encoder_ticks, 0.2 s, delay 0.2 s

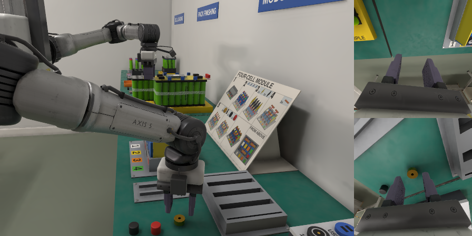R joints 101 64 -124 97 92 -66 -42, 497 -435 802, 0 -1 -100, 96 -30 0, 40. L joints 107 47 -98 116 102 -89 56, 460 199 989, 0 0 -100, -20 -98 0, 46. Torso joints 229. Base. Camera 413 -902 1164, 15 94 -32, 99 -15 2
3200,2779,639,3152,3094,1295,1573,40,3260,2586,933,3364,3205,1036,2684,46,229,0,0,2048

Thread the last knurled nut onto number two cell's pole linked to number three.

3127,2778,686,3133,3072,1312,1552,40,3257,2586,931,3366,3201,1039,2684,46,232,0,0,2048
